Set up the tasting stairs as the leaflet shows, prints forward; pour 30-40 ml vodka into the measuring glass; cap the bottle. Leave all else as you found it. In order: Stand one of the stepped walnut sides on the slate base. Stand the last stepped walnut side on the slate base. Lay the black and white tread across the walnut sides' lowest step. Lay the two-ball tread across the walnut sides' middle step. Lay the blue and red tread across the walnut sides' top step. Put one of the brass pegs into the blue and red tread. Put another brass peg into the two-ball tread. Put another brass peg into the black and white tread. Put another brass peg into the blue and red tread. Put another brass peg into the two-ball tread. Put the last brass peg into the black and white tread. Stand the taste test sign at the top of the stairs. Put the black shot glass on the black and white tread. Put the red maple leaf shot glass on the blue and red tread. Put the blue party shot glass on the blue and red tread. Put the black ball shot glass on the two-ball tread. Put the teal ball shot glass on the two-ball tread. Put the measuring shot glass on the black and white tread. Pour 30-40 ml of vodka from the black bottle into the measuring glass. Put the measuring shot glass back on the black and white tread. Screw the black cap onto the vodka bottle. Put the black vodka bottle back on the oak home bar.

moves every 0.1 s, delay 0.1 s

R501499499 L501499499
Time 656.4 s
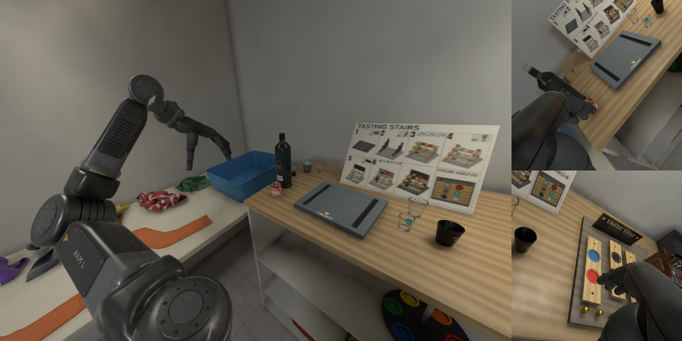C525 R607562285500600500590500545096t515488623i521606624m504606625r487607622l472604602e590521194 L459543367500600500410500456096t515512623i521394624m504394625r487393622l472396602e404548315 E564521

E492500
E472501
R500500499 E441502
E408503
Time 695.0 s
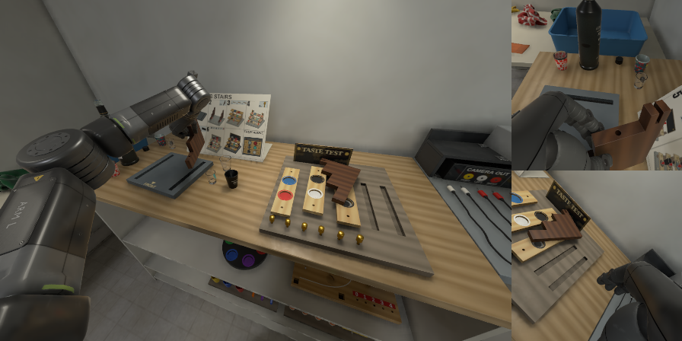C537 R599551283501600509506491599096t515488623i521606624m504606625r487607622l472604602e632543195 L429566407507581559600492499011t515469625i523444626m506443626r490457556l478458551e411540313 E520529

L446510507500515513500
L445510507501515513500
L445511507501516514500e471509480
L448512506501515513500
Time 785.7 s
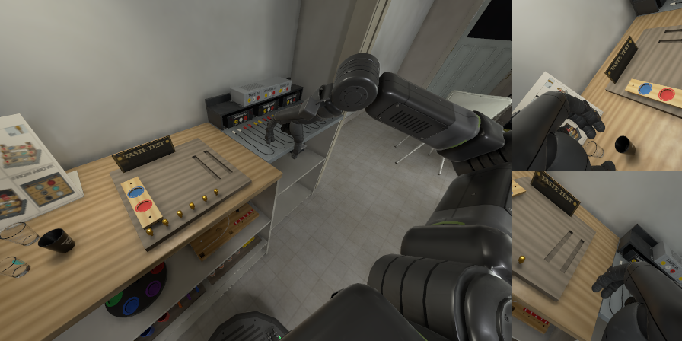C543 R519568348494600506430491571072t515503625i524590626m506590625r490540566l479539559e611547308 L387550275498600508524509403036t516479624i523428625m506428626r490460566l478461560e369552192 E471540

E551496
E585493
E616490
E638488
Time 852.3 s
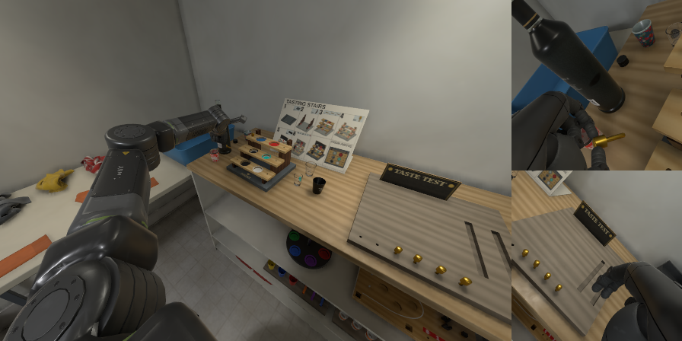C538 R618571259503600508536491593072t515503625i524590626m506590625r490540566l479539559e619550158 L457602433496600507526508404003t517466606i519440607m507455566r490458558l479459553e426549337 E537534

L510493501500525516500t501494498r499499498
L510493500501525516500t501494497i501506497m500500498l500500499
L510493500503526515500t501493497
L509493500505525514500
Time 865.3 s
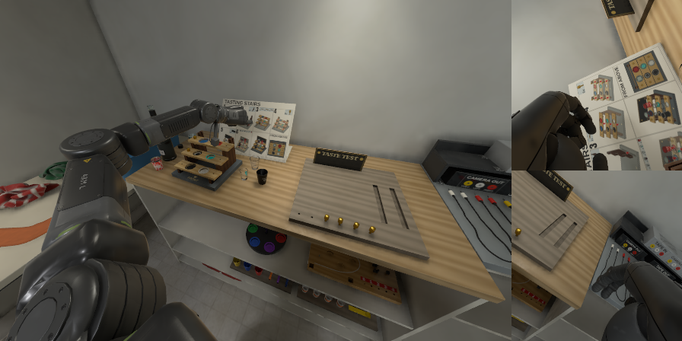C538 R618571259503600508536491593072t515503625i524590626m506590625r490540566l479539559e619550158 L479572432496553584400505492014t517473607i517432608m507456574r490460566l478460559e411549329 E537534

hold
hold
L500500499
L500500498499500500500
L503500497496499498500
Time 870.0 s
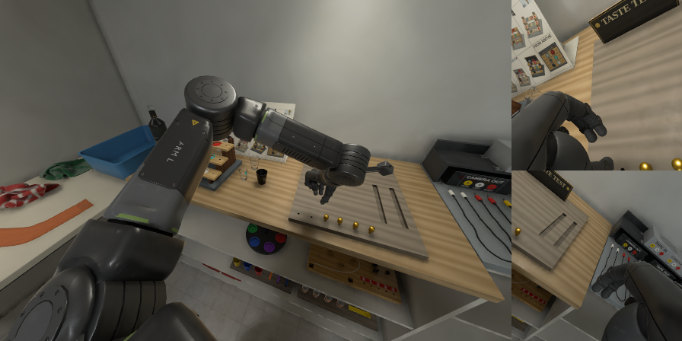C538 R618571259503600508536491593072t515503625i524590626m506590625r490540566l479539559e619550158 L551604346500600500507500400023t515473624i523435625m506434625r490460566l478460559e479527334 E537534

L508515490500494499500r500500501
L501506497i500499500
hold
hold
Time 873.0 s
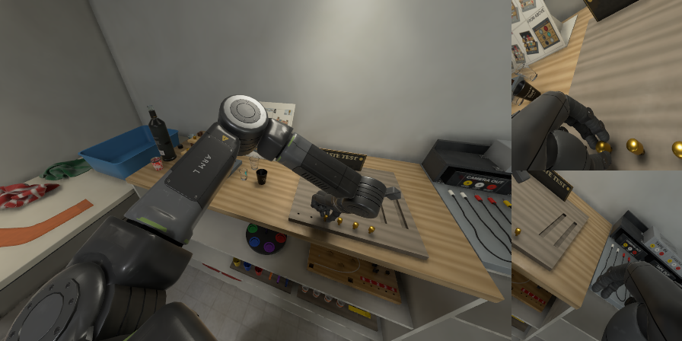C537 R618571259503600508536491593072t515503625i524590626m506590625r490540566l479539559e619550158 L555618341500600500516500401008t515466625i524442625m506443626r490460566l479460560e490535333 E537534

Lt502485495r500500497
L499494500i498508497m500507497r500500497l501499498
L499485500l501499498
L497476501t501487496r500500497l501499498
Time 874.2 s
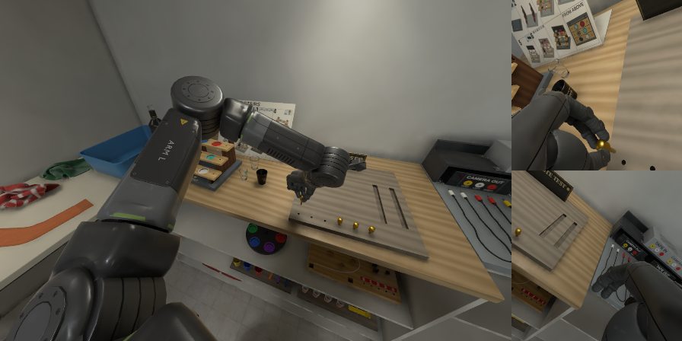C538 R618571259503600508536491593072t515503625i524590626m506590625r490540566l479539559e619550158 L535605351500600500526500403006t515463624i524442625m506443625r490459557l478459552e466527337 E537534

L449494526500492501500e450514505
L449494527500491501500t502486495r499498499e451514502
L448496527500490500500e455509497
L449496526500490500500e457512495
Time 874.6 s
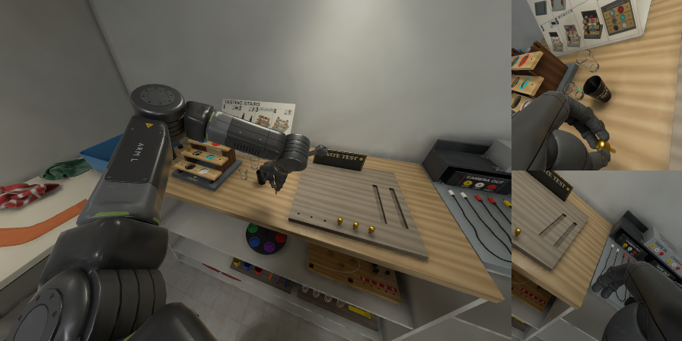C537 R618571259503600508536491593072t515503625i524590626m506590625r490540566l479539559e619550158 L512603363500600500538500408006t515463624i524442625m506443625r490458556l478458551e446531338 E537534

L450496526500489500500e458516494
L450497526500488501500
L450497526500488501500
L450497526500488500500
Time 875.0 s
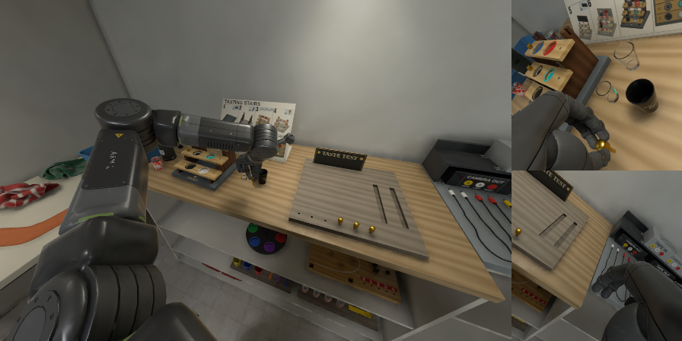C538 R618571259503600508536491593072t515503625i524590626m506590625r490540566l479539559e619550158 L491601374500600500552499415006t515463624i524442625m506443625r490457556l478458551e429536335 E537534

L450496526501488500500
L450496527501488501500
L450497526500488501500
L450497527500488500500
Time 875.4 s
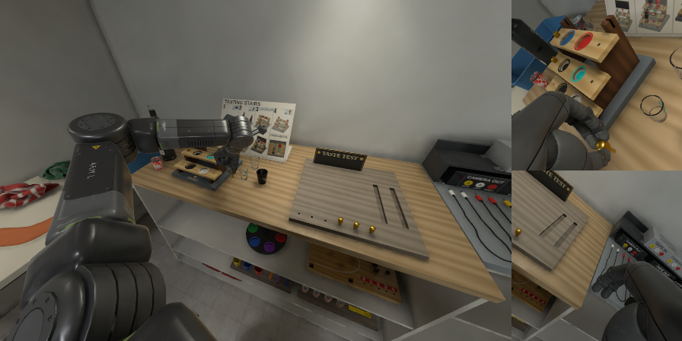C538 R618571259503600508536491593072t515503625i524590626m506590625r490540566l479539559e619550158 L470600385500600500566500425006t515463624i524442625m506443625r490457556l478458551e416542331 E537534

L450497526501489500500
L450498526501490500500
L451499526500491501500
L451499526500491501500
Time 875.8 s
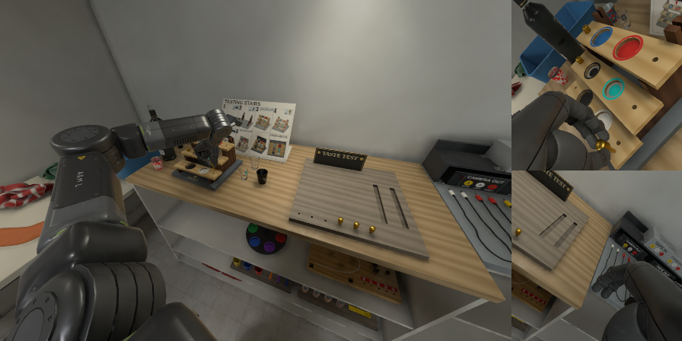C538 R618571259503600508536491593072t515503625i524590626m506590625r490540566l479539559e619550158 L449599396501600500577499437006t515463624i524442625m506443625r490457556l478458551e409546327 E537534

L451498526501492500500
L450498526501492500500
L450499526501493501500
L451499526501493501500
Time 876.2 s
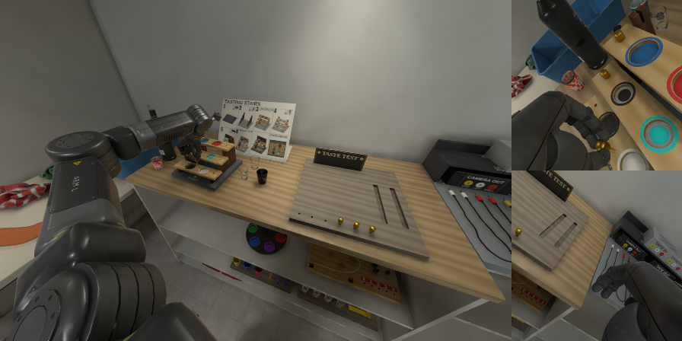C538 R618571259503600508536491593072t515503625i524590626m506590625r490540566l479539559e620550158 L428599406501600499585499447006t515463624i524442625m506443625r490457556l478458551e407549326 E537534

L452499526501493501500
L462502521501494500500
L478509513501496500500
L492510506
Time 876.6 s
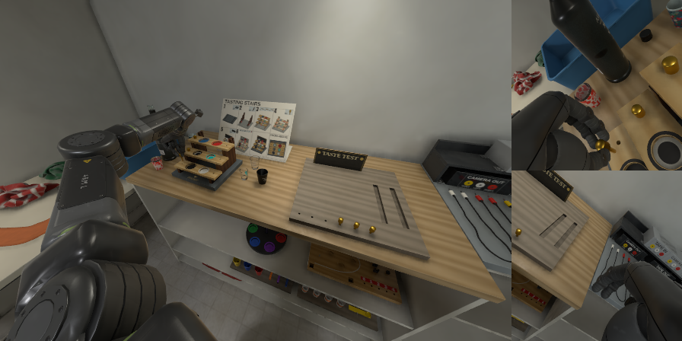C538 R618571259503600508536491593072t515503625i524590626m506590625r490540566l479539559e620550158 L408600416501600499589499455006t515463624i524442625m506443625r490457556l478458551e411549328 E537534

L499505501
hold
hold
hold
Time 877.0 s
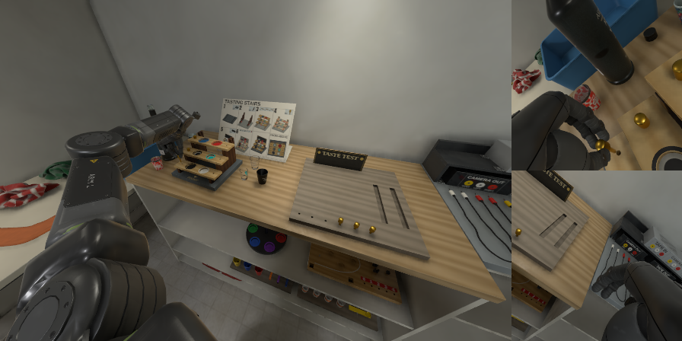C538 R618571259503600508536491593072t515503625i524590626m506590625r490540566l479539559e620550158 L405603418500600500590500456006t515463624i524442625m506443625r490457556l478458551e412550329 E537534

L501499500
hold
L502502500500500501500
L504504500
L503504500
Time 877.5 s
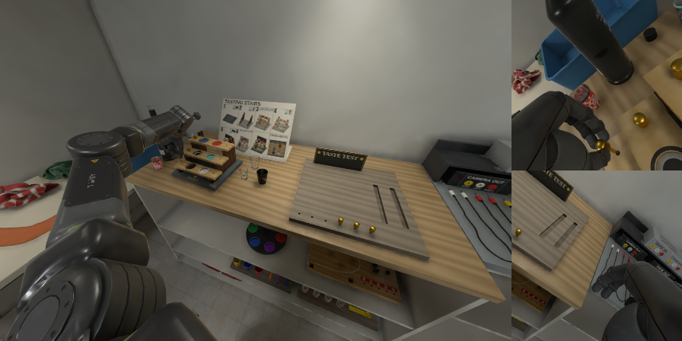C538 R618571259503600508536491593072t515503625i524590626m506590625r490540566l479539559e620550158 L406604418500600500590500456006t515463624i524442625m506443625r490457556l478458551e412550329 E537534

L501502500
L499501499
L499500499
L499500499
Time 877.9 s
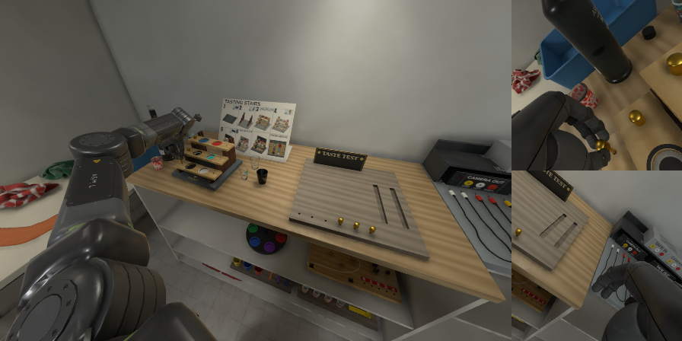C538 R618571259503600508536491593072t515503625i524590626m506590625r490540566l479539559e620550158 L406605418500600500590501456006t515463624i524442625m506443625r490457556l478458551e412551329 E537534

L500501499
L501501499
L501501500
hold
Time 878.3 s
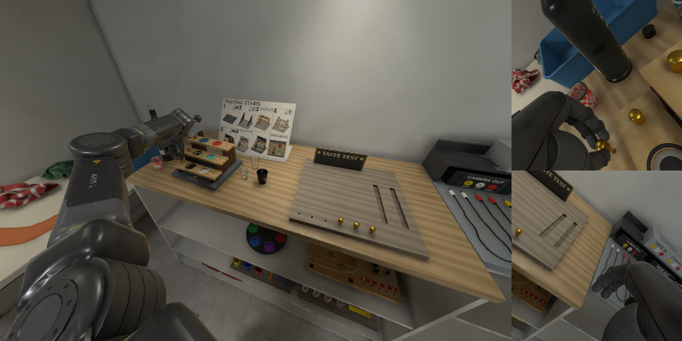C538 R618571259503600508536491593072t515503625i524590626m506590625r490540566l479539559e620550158 L406606418500600500590501456006t515463624i524442625m506443625r490457556l478458551e412551329 E537534

hold
hold
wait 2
L502498499
hold
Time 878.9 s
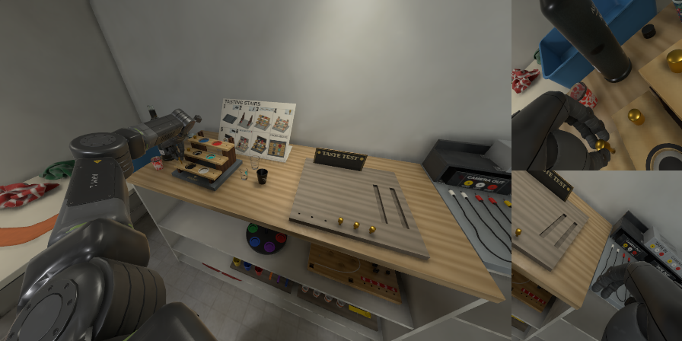C538 R618571259503600508536491593072t515503625i524590626m506590625r490540566l479539559e620550158 L406606418500600500590500456006t515463624i524442625m506443625r490457556l478458551e412551330 E537534

hold
hold
L503500499501500503500
L504502499503500506500
L504503499
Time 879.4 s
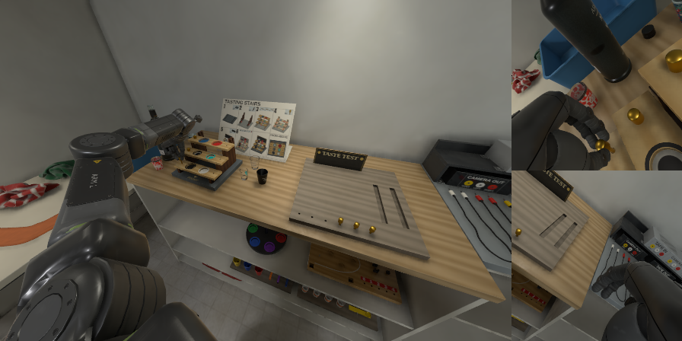C538 R618571259503600508536491593072t515503625i524590626m506590625r490540566l479539559e620550158 L406606418498600501590502456006t515463624i524442625m506443625r490457556l478458551e412551329 E537534

L501503499
L500503500
L500504500
L501506499
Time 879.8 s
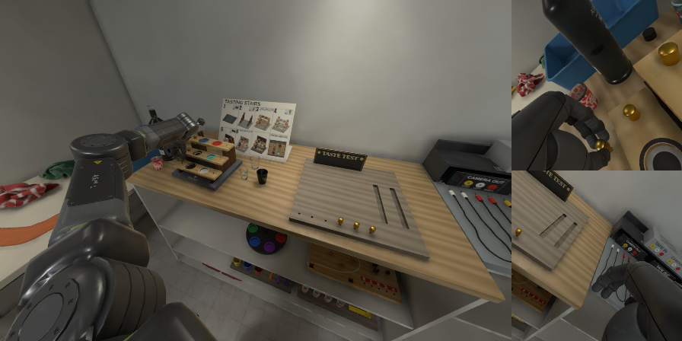C538 R618571259503600508536491593072t515503625i524590626m506590625r490540566l479539559e620550158 L407608418494600503590507457006t515463624i524442625m506443625r490457556l478458551e412552330 E537534

L501509500
L500511500e501500501
L500511501e501500501
L500507501e501500501
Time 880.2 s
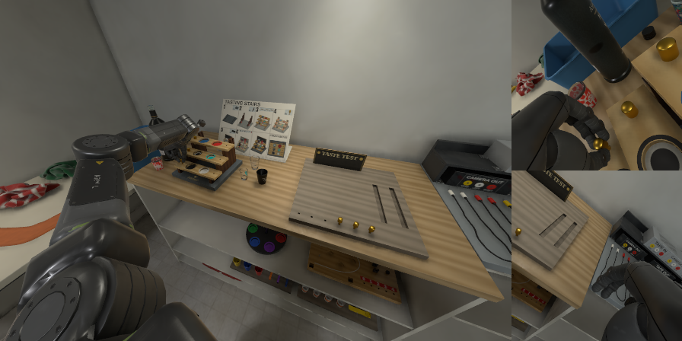C537 R618571259503600508536491593072t515503625i524590626m506590625r490540566l479539559e619550159 L407610419494600503590507457005t515463624i524442625m506444625r490457556l478458551e412552330 E537534

L500506500e501502501
L501500500e500500501
Lt502487496i498510497m500504498e500500501
hold
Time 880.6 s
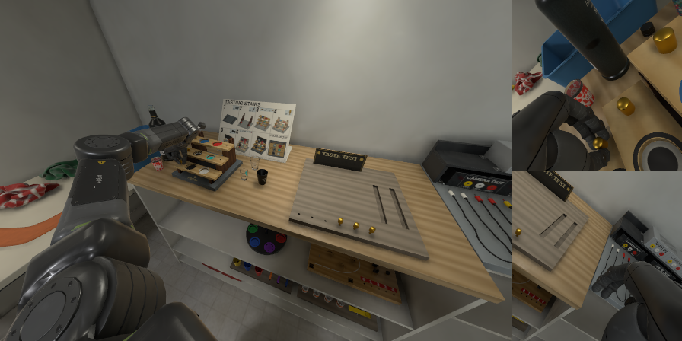C537 R618571259503600508536491593072t515503625i524590626m506590625r490540566l479539559e620550158 L407612418494600503590506457005t515463624i524441626m506444624r490457556l478458551e413552330 E537534

hold
Lt502490497i498507498m500503499
Lt501497499i499502499m500501500
Lt500501500i500499500m500499500
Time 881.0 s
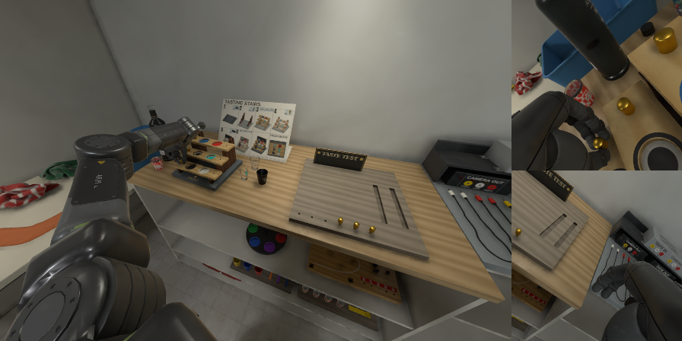C538 R618571259503600508536491593072t515503625i524590626m506590625r490540566l479539559e620550158 L407612418494600503590506457005t515463624i525441626m506444624r490457556l478458551e413552330 E537534

Lt500502500i500499500m500499500
Lt500502500i500499500m500498500
Lt500503500i500498500m500498500
Lt500507500i499495499m500494500r500501501l500501501
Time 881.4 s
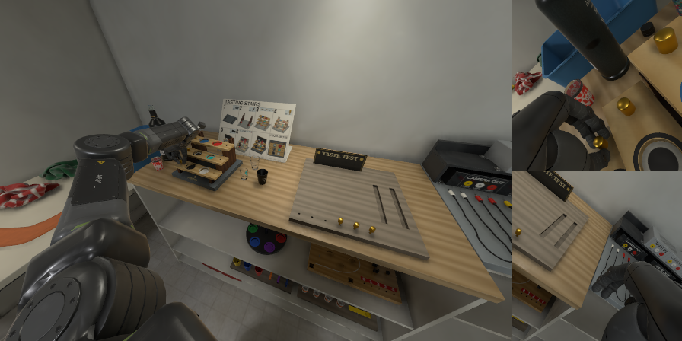C538 R618571259503600508536491593072t515503625i524590626m506590625r490540566l479539559e620550158 L407612418494600503590506457008t515464624i525439626m506442625r490457556l478458551e413552330 E537534

Lt500511501i499493499m500491500r500501502
Lt500512501i499495499m500491500r500502506l501502505
Lt500512501i499498500m500496500r500501504l501501504
Lt500510500r500502507l501501506
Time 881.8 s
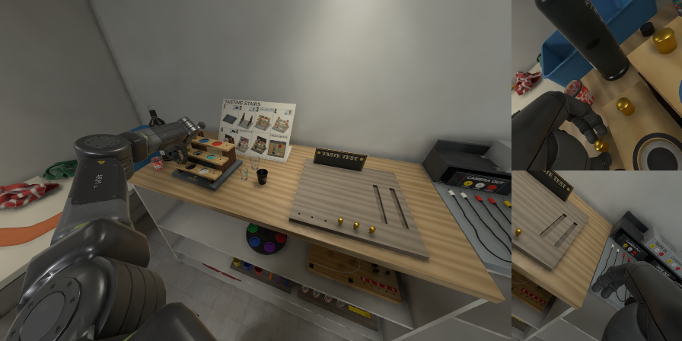C538 R618571259503600508536491593072t515503625i524590626m506590625r490540566l479539559e620550158 L407612418494600503590506457021t515469624i524433625m506434625r490458558l478459552e413552330 E537534

Lt500508500i500501500r500501505
Lt499506501l500501504
L501495500499500500500r500500502l500500502
L500490499499500499500
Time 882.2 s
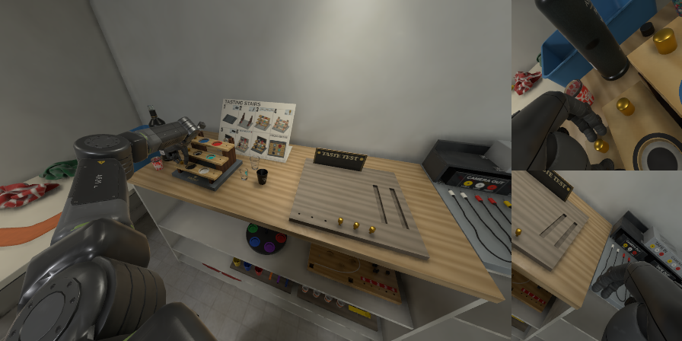C538 R618571259503600508536491593072t515503625i524590626m506590625r490540566l479539559e620550158 L407612418494600503590506457028t515476623i524433625m506433625r490460565l479461558e413552330 E537534

L500487500499500498500t500498500
L499487499499500498500t500494500
L499486500499500498500
L499486499499500498500t500496500
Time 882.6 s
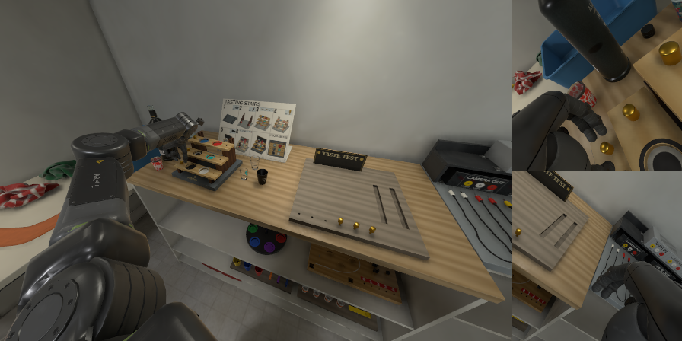C538 R618571259503600508536491593072t515503625i524590626m506590625r490540566l479539559e620550158 L407608418497600501590503456029t515477624i524433625m506433625r490460566l478461559e412551330 E537534

L500487499499500498500
L500488499
L500492500500500499500
L500496500
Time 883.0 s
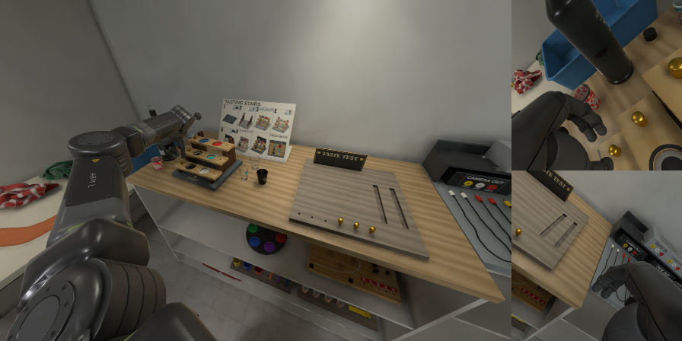C538 R618571259503600508536491593072t515503625i524590626m506590625r490540566l479539559e620550158 L406603418500600500590500456025t515474625i524433625m506433625r490460566l478461559e412550329 E537534

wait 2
Li500499500
hold
L501497499
L501493499
L500486500
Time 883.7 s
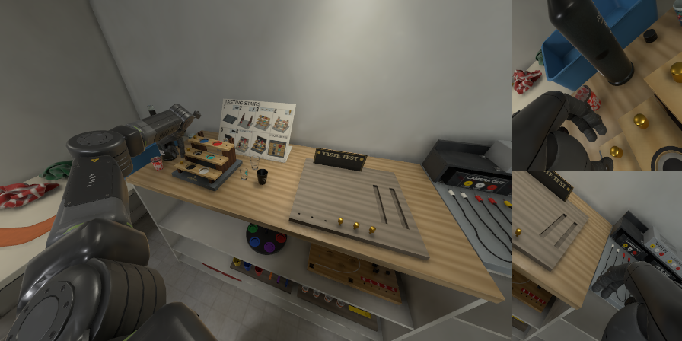C538 R618571259503600508536491593072t515503625i524590626m506590625r490540566l479539559e620550158 L406602418500600500590500456026t515474625i524432625m506433625r490460566l478461559e412550329 E537534

L500479500
L512480494500502500500
L531490484500505500500e490496493
L545499476500508500500
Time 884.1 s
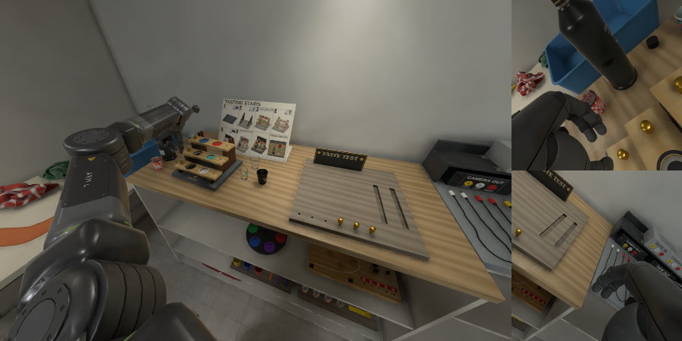C538 R618571259503600508536491593072t515503625i524590626m506590625r490540566l479539559e620550158 L408596418500600500590500456026t515474625i524432625m506433625r490460566l478461559e412548329 E537534

L550503473500508500500
L551503473500509500500
L550503474499509500500
L550504474499508500500
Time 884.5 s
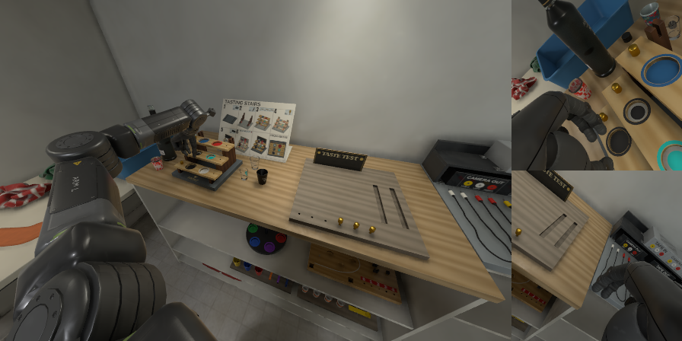C538 R618571259503600508536491593072t515503625i524590626m506590625r490540566l479539559e620550158 L427596408500600501584501445026t515474625i524432625m506433625r490460566l478461559e407549326 E537534

L551504474499508500500e507494504
L551503474499509499500e508493505
L551502474499509499500e510493506
L550503473500508500500e515493509
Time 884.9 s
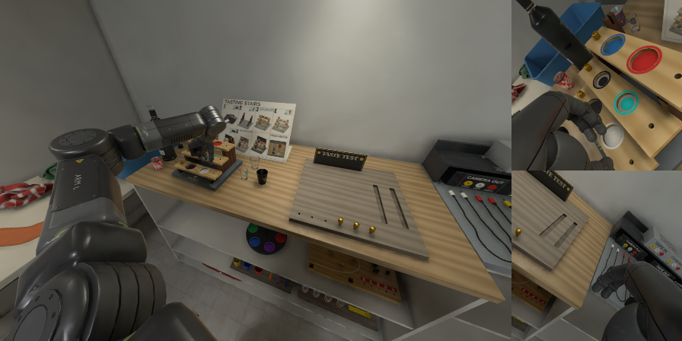C538 R618571259503600508536491593072t515503625i524590626m506590625r490540566l479539559e620550158 L448598397500600500576501436026t515474625i524432625m506433625r490460566l478461559e409547327 E537534

L551504473500508500500e518491510
L550503474499509500500
L550503474499509499500
L549503475499508499500
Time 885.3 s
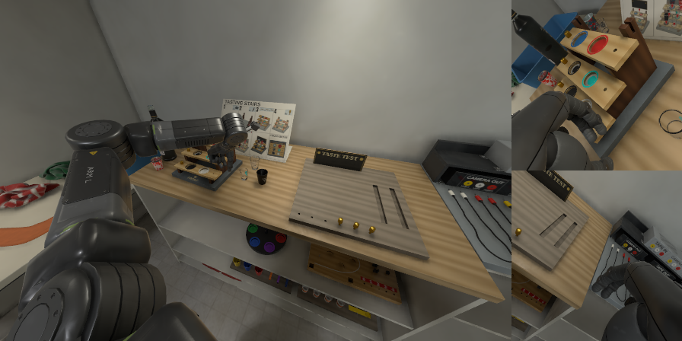C538 R618571259503600508536491593072t515503625i524590626m506590625r490540566l479539559e619550158 L469599386499600501568501427026t515474625i524432625m506433625r490460566l478461559e416544331 E537534

L549503475499508500500
L550503474500509500500e534491512
L549503474500509500500e535489510
L549502474500509499500e538491509
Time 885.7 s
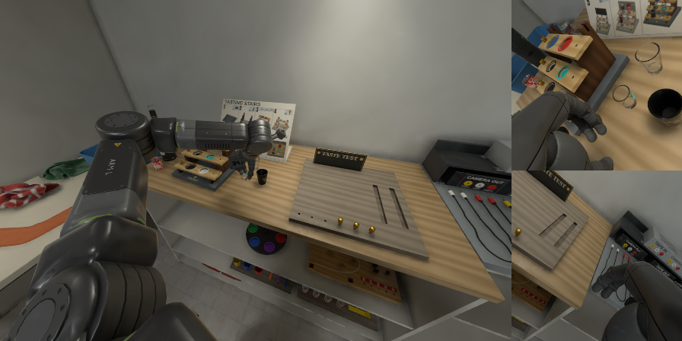C538 R618571259503600508536491593072t515503625i524590626m506590625r490540566l479539559e619550158 L489601376499600500559500419026t515474625i524432625m506433625r490460566l478461559e429541337 E537534

L549502474500508499500e539494508
L549503474499508500500e542496507
L549504474499509500500e544495504
L549503474500509499500
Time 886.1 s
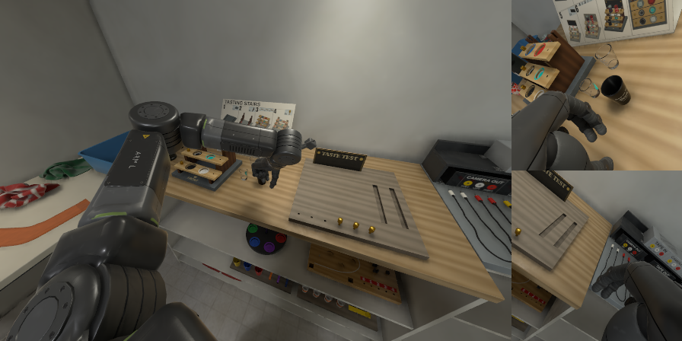C537 R618571259503600508536491593072t515503625i524590626m506590625r490540566l479539559e619550158 L510602365500600500548500412026t515474625i524432625m506433625r490460566l478461559e445538340 E537534

L547503475500508499500
L548502475500508500500
L548503475500509500500e545500495
L548503474500509499500e545500492
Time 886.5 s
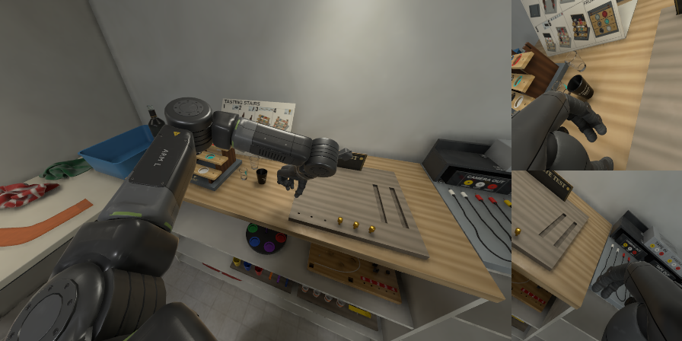C538 R618571259503600508536491593072t515503625i524590626m506590625r490540566l479539559e619550158 L531603355500600500537500407026t515474625i524432625m506433625r490460566l478461559e464537340 E537534

L548502474500508499500e545500489
L548503474500508499500
L548502474500509500500
L541506478500508500500
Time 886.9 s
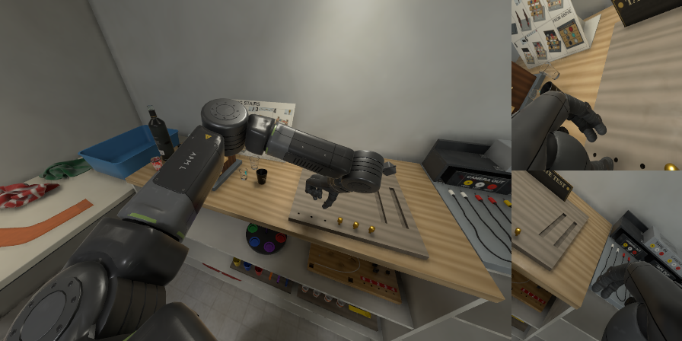C538 R618571259503600508536491593072t515503625i524590626m506590625r490540566l479539559e619550158 L552605344500600500525500403026t515474625i524432625m506433625r490460566l478461559e483538336 E537534

L532512482500506499500
L519513490500504499500
L507507496
hold
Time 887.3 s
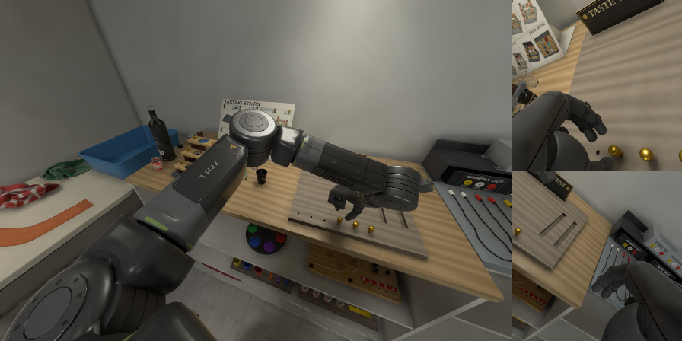C537 R618571259503600508536491593072t515503625i524590626m506590625r490540566l479539559e619549159 L566610337499600500517500401026t515474625i524432625m506433625r490460566l478461559e496542332 E537534

hold
hold
hold
hold
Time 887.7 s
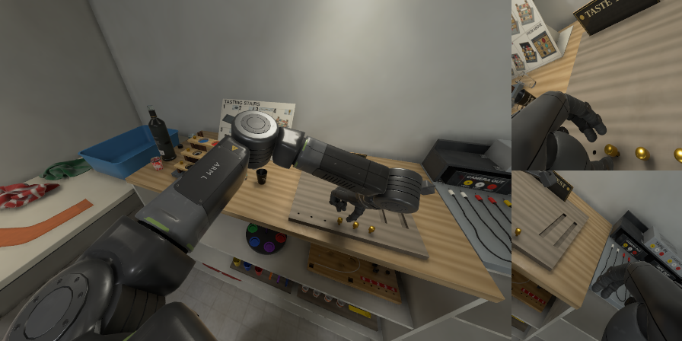C538 R618571259503600508536491593072t515503625i524590626m506590625r490540566l479539559e619549159 L566610337500600500516500401026t515474625i524432625m506433625r490460566l478461559e496542332 E537534

L497499500
Le500495499
hold
hold
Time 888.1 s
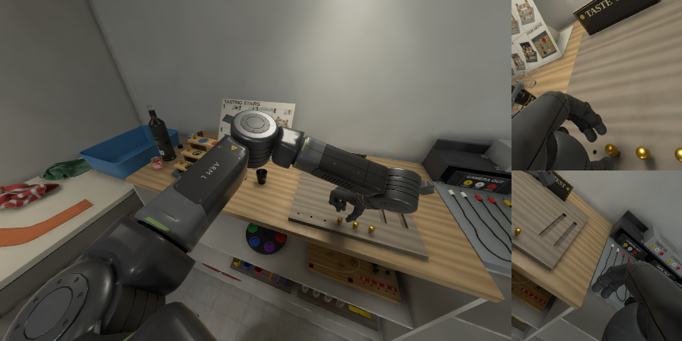C538 R618571259503600508536491593072t515503625i524590626m506590625r490540566l479539559e619549158 L566610337500600500516500401026t515474625i524432625m506433625r490460566l478461559e496542332 E537534

hold
L498509501t500499500m500499501
L496518502i500501500m500500501
L496520502
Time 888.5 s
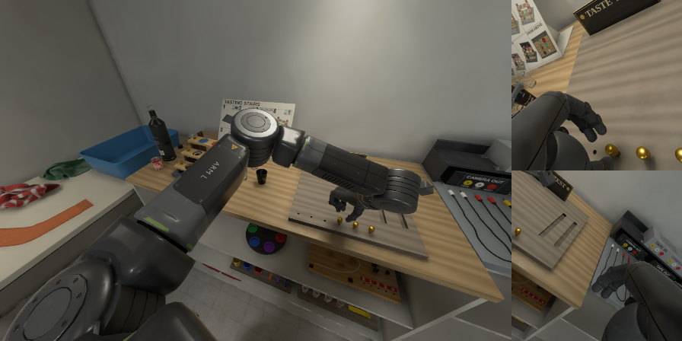C537 R618571259503600508536491593072t515503625i524590626m506590625r490540566l479539559e619550159 L566610337500600500516500401026t515474625i524432625m506433625r490460566l478461559e496542332 E537534

L498514501m500501500
L499507500t500501500
hold
hold
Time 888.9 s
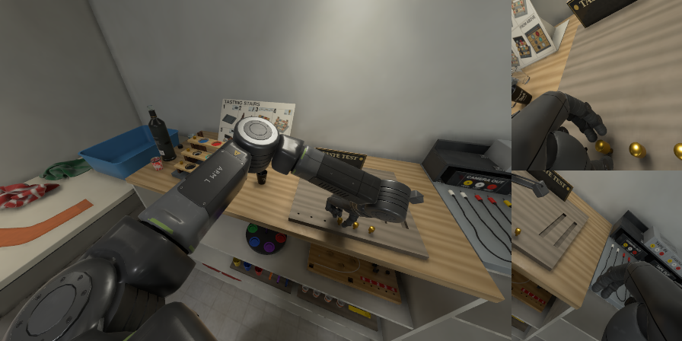C538 R618571259503600508536491593072t515503625i524590626m506590625r490540566l479539559e619550158 L565618337500600500516500401024t515473624i524433625m506433626r490460566l478461559e496546332 E537534

Lt500497500i500502500m500503500
Lt500495500i500505500m500506500
Lt500495500
Lt500495500i500505500m500506500
Lt500495500i500505500m500506500
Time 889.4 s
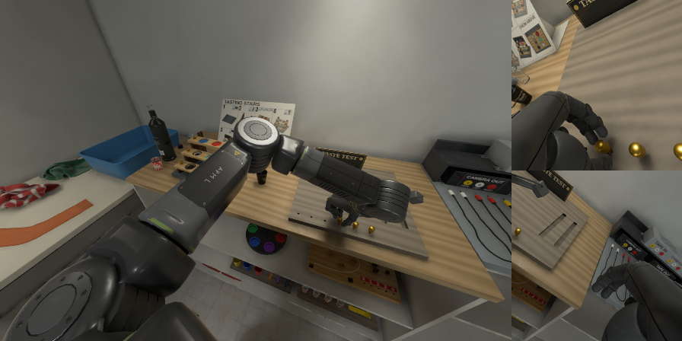C537 R618571259503600508536491593072t515503625i524590626m506590625r490540566l479539559e619550158 L565618337500600500516500401017t515469625i524437625m506438626r490460566l478461559e496546332 E537534

Lt500495500i500505500m500506500
Lt500495500i500505500m500506500
Lt500500499i500505500m500501499
Lt500497499i500501500m500503499
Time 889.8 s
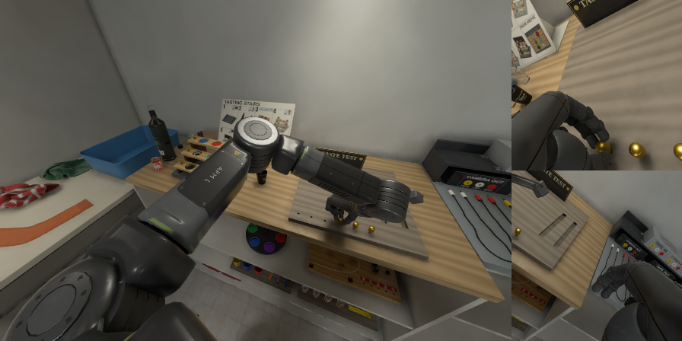C537 R618571259503600508536491593072t515503625i524590626m506590625r490540566l479539559e619550159 L565618338500600500516500401009t515466625i524442626m506443626r490460566l478461559e496546332 E537534

Lt500491497i499502498m500505497r500500499
Lt501485496i499503498m500507497r500500497l501500497
Lt501487496i499504498
L499497499r500500497
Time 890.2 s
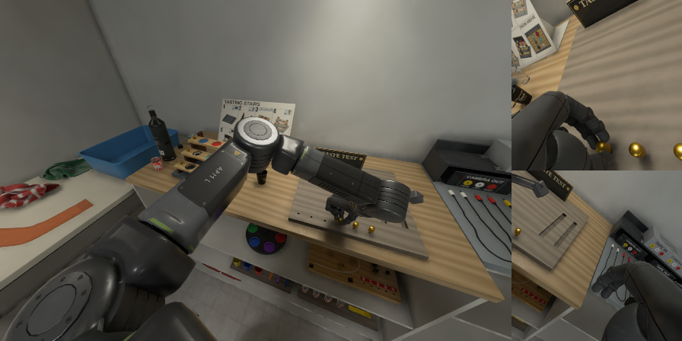C538 R618571259503600508536491593072t515503625i524590626m506590625r490540566l479539559e619550158 L565618337500600500516500401007t515466625i524443625m507444626r490460565l478461559e496546332 E537534

L499490499r500500497l501500498
L498481500i499505499l501500498
L497475502
L493474504500499500500t500488496m499507497r500499497l500500498
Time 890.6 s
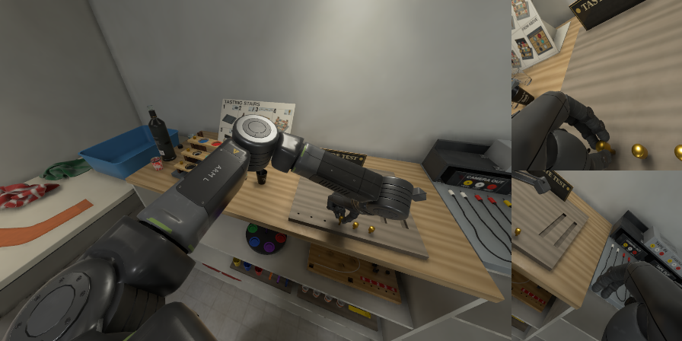C538 R618571259503600508536491593072t515503625i524590626m506590625r490540566l479539559e619550158 L565614337500600500516500401007t516465624i524443625m507444626r490460561l479460555e496544332 E537534

L481478514500496500500l500500498e481485506
L467484526500494500500r500499497l500500498e472489511
L460487534500492500500i498505498r500499498l500499498e464490513
L458488535500492500500
